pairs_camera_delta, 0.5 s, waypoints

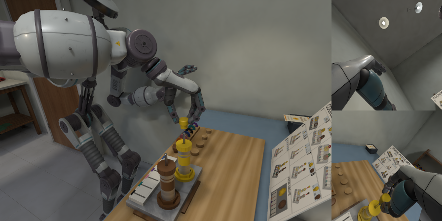R 59 22 607, 8 91 40, 100 -8 -2, 23, tips 21 34 153, 34 77 155, 9 78 155. L 160 -169 1094, 87 17 -47, 8 88 48, 119, tips 21 14 152, 30 -130 154, 6 -130 154. Base. Camera 543, -5 -91 -40

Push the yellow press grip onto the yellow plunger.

R: position x=+1 y=+25 z=+9 rotation rx=-0.4 ry=-0.1 rz=+0.4 grip=-15 thumb thumb_x=+1 thumb_y=+10 thumb_z=-2 index index_x=-1 index_y=-6 index_z=-1 middle middle_x=+0 middle_y=-4 middle_z=-1 | L: thumb thumb_x=+0 thumb_y=+0 thumb_z=+0 index index_x=+0 index_y=+0 index_z=+0 middle middle_x=+0 middle_y=+0 middle_z=+0
